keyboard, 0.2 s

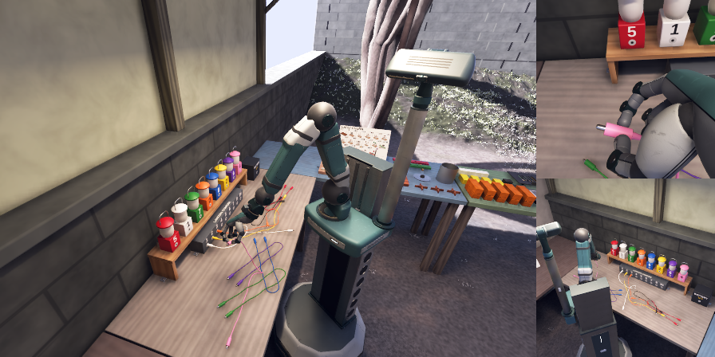R -135 735 734, -17 75 -64, -76 31 57, 1, tips 17 35 106, 24 57 108, 7 45 63. Base. Camera 1752, 1 51 86, 100 -2 0

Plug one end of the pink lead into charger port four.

> a11 f4 w56 k2 e11 l3 x1
